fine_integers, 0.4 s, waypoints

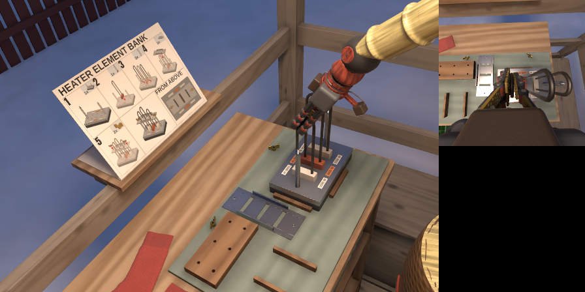R 502 -221 250, 48 -12 -87, -22 -98 1, 7. Camera 321 606 936, 35 -67 -66, -92 -37 -12
50245,-22136,24951,29548,-3205,7773,701

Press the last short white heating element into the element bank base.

49979,-21982,23605,29680,-3335,7363,0
